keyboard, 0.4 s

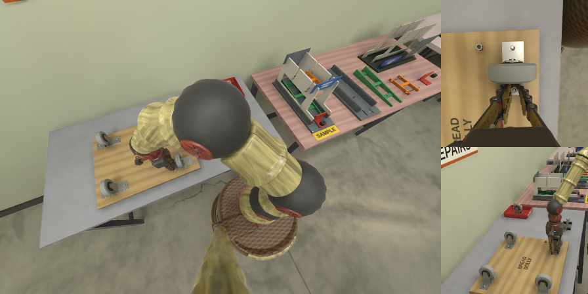R -260 750 242, 6 100 3, 40 0 -92, 20. Camera 800, 0 90 43, 100 0 0

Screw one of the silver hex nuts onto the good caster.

> r7 w1 k1 q15 l1
